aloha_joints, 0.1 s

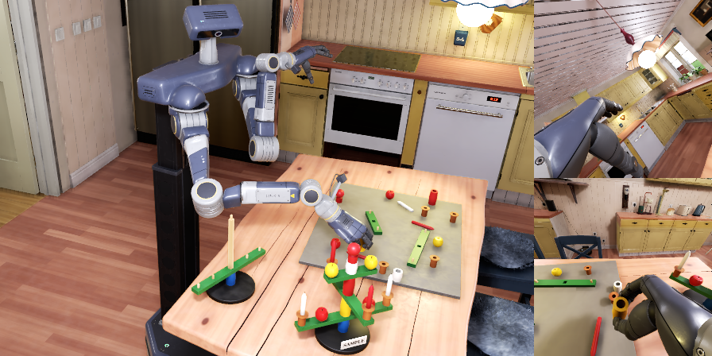R joints 43 65 -76 70 52 -46 59, 687 -201 116, 20 50 -84, 93 -36 1, 22, tips 15 28 124, 24 65 126, 6 65 125, -10 42 56, -22 42 51. L joints -49 66 9 131 -104 -81 -14, 337 298 480, 38 66 -64, -32 -55 -77, 96, tips 15 12 123, 21 -106 124, 4 -106 125, -13 -107 122, -28 -104 102. Torso joints 697. Base. Camera 984 -1628 1063, -35 81 -46, 91 42 4
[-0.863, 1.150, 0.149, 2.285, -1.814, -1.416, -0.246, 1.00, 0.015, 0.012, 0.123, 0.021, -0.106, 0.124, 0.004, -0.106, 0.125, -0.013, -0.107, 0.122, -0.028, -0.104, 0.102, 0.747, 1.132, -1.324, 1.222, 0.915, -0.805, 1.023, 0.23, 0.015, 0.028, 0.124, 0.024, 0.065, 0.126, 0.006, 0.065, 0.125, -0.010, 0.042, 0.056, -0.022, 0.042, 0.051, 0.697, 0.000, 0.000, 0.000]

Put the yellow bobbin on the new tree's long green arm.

[-0.863, 1.147, 0.151, 2.287, -1.813, -1.416, -0.245, 1.00, 0.015, 0.012, 0.123, 0.021, -0.106, 0.124, 0.004, -0.106, 0.125, -0.013, -0.107, 0.122, -0.028, -0.104, 0.102, 0.906, 1.148, -1.319, 1.334, 1.092, -0.855, 0.817, 0.08, 0.017, 0.046, 0.118, 0.022, 0.053, 0.123, 0.006, 0.058, 0.122, -0.011, 0.043, 0.056, -0.021, 0.041, 0.051, 0.698, 0.000, 0.000, 0.000]
